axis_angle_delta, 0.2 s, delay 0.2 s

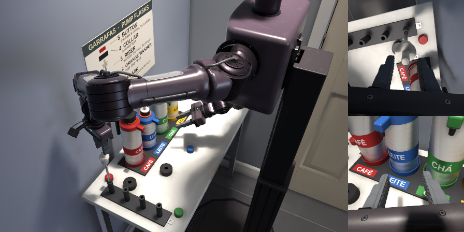R 351 -58 146, 78 40 -49, 46 -89 0, 50. L 465 323 280, -1 0 -100, 95 -30 0, 35. Base. Camera -117 863 1111, 35 -65 -67, -88 -47 0

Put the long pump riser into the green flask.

right position: 0.0 0.0 0.0; rotation: 0.89 0.46 0.07 0.1
left position: 0.1 0.1 -2.5; rotation: -0.08 -0.95 -0.29 0.1
base: 0.0 0.0 0.0
